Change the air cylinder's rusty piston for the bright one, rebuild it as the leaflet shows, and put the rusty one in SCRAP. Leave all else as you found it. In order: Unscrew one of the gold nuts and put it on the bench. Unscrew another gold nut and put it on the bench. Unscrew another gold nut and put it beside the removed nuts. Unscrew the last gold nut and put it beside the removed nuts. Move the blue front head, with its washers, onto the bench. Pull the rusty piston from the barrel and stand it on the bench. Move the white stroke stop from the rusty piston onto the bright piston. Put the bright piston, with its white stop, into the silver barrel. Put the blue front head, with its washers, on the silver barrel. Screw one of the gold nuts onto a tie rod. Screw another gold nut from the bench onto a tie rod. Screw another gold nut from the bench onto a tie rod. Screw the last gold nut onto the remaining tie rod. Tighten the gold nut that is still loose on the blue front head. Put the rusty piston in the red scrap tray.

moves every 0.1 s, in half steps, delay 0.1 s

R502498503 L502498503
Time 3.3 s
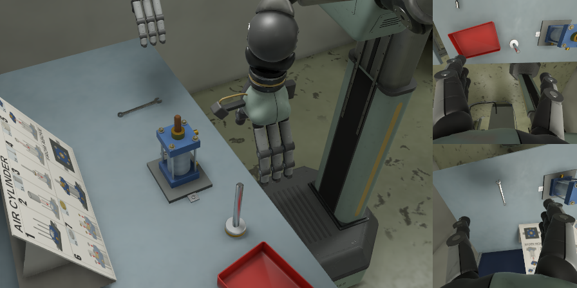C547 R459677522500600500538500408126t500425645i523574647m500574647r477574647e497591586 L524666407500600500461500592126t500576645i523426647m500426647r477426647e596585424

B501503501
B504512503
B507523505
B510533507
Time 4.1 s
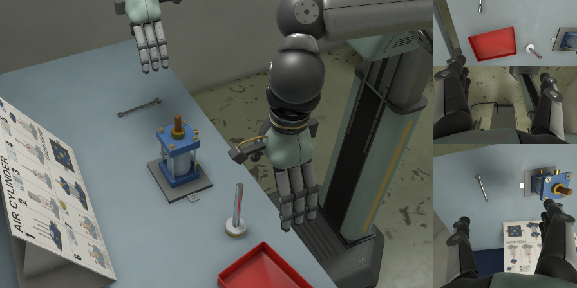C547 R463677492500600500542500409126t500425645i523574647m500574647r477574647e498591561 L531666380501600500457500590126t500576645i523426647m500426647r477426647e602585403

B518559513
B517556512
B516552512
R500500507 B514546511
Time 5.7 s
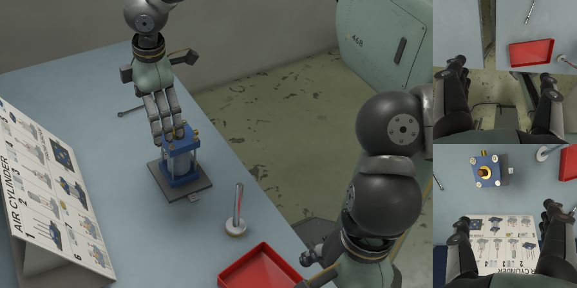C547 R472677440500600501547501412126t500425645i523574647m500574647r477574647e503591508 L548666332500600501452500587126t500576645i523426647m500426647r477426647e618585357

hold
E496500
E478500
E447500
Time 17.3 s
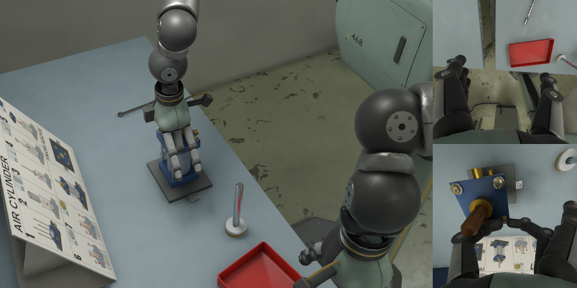C547 R480712450500600500548500412005t500488629i523596634m500511631r477596634e490615519 L548666333500600501452500588126t500576645i523426647m500426647r477426647e618584357

R502498502500394500500i500493504r500493504
R502498502500390500500i500493504r500493504
R501498504498390500500i500493504r500493504
R501498504498392500500i500493504r500493504e510476490
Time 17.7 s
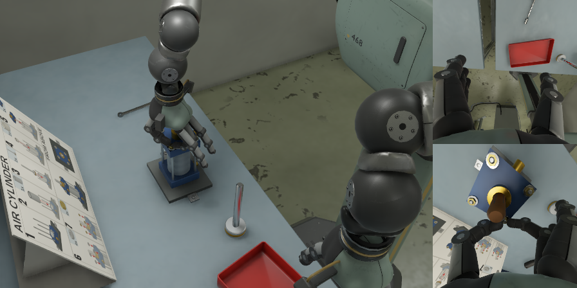C547 R480712450500600500596500473005t500488629i523588639m500511631r477588639e492611517 L548666333500600501452500588126t500576645i523426647m500426647r477426647e618585357

R501498504500392502500i500493504r500493504
R501498504500396502500i500493504r500493504
R501498504500436500500
R501498504500478500500
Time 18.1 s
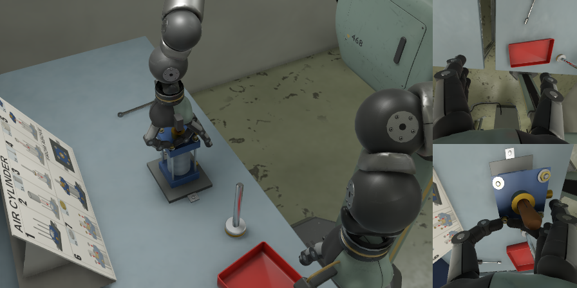C547 R480712450500600500588500547005t500488629i523581644m500511631r477581644e494606516 L548666333500600501452500588126t500576645i523426647m500426647r477426647e618585357

hold
hold
R501500504500502500500t500506496m500490494r500499500
R501500504500512500500t500502499i500499500m500497498
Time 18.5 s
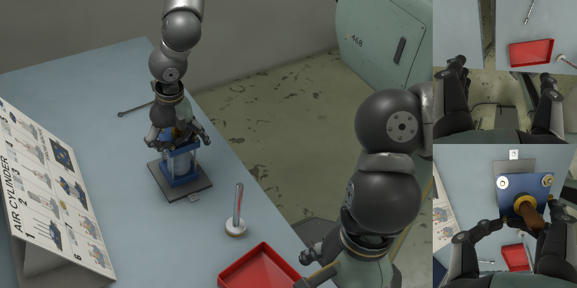C547 R480711450500600500586500550005t500488629i523580644m500511631r477579645e494605515 L548666333500600501452500588126t500576645i523426647m500426647r477426647e618585357

R501500504500548500500t500499500i500501500m500501500r500501500
R501500504500588500500i500501500r500501500e491520504
R501498504500606500500t500499500m500502500
R502498502500606500500t500499500
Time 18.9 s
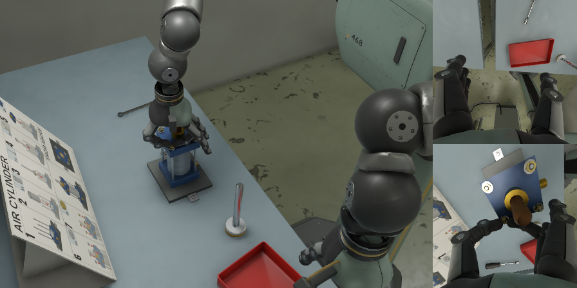C547 R480712450500600501600500506006t500487629i523581644m500511631r477579645e493607516 L548666333500600501452500588126t500576645i523426647m500426647r477426647e618585357

R502498500500606500500i500508495r500509495e491524504
R500500502500608500500i500512493r500513492
R502500502500608500500i500513492m500499500r500514492
R502498502500600500500i500512492r500513491e494520499
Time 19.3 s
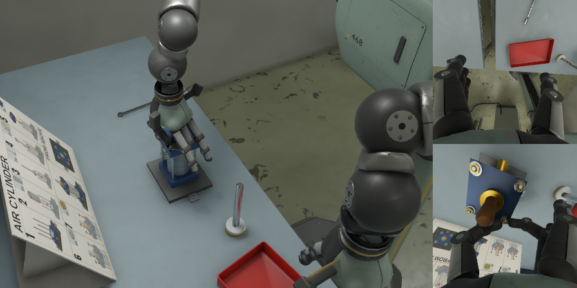C547 R480712450500600500573500432008t500487629i523590639m500513631r477588640e491613518 L548666333500600501452500588126t500576645i523426647m500426647r477426647e618584357

R502498502500562500500i500508494r500511492
Ri500506495r500505496
R502498502500502500500r500506494
R502498502i500504496r500504496
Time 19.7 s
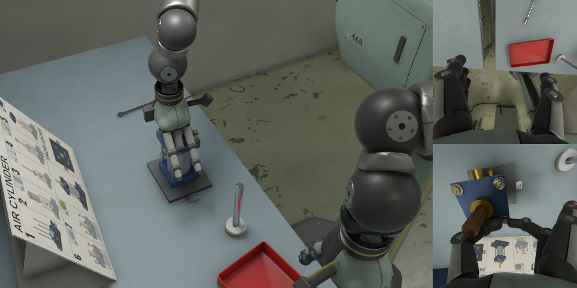C547 R480712450500600500543500410007t500487629i523599632m500512631r477599632e490615519 L548666333500600501452500588126t500576645i523426647m500426647r477426647e618584357

Rt500502500m500498500
Rt500505500m500495500
Rm500495500
Rt500505500m500500499
Rt500502497i500503497m500495496r500503497
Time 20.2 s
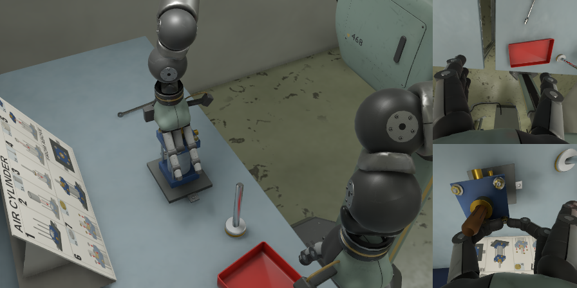C547 R480711450500600500543500410004t500488630i523599633m500510632r477598633e490615519 L548666333500600501452500588126t500576645i523426647m500426647r477426647e618584357

Rt500505495i500501500m500490493r500501499
R502500502500492500500t500506494i500497502m500486491r500497502
R502500502500454500500t500507495i500494504m500486492r500495504
R502498502500412500500i500494505m500487493r500495503
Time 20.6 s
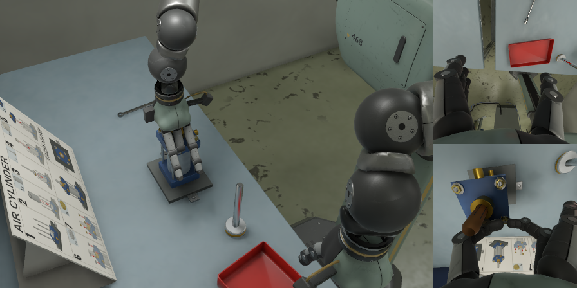C547 R480712450500600500549500413004t500489629i523596634m500510631r477594636e490615519 L548666333500600501452500588126t500576645i523426647m500426647r477426647e618584357

R502498502498394500500i500493504r500497502e508478489
R502498502498392500500i500493504
R502498502500392502500i500494504r500501500
R502498502500390502500i500493504e511476488
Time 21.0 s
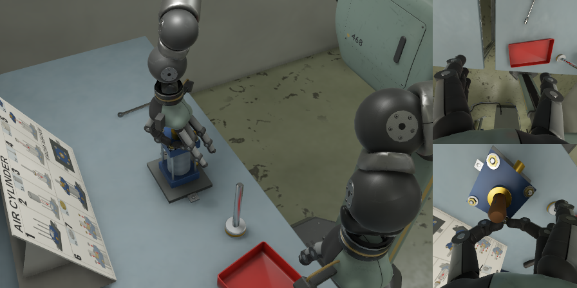C547 R480711450501600500596499474004t500488629i523588640m500510631r477587641e492611518 L548666333500600501452500588126t500576645i523426647m500426647r477426647e618585357

R502498502498388500500
R502498502498396500500r500499500
R502500502500438500500i500496502r500497501
R502500502500478500500i500496502r500496502
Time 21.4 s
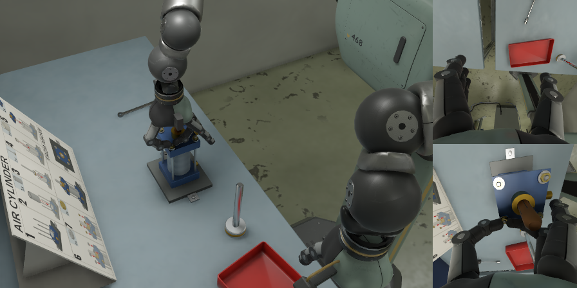C547 R480711450500600500587500548004t500488629i523582643m500510631r477587641e494606516 L548666333500600501452500588126t500576645i523426647m500426647r477426647e618585357

Rr500495503
Ri500497501r500494503
Rt500506496i500498501m500490495r500497502
R502500502500502502500t500502499i500499500m500497499r500501499
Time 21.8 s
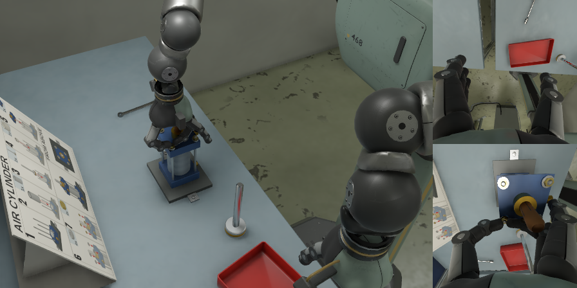C547 R480711450501600500585499552004t500488629i523580644m500510631r477581644e494605516 L548666333500600501452500588126t500576645i523426647m500426647r477426647e618585357

R502500502500510502500t500499500i500501500m500501500r500504498
R502500502500542500500e498504498
R500500502500572500500t500498500
R500498502500586500500m500502500
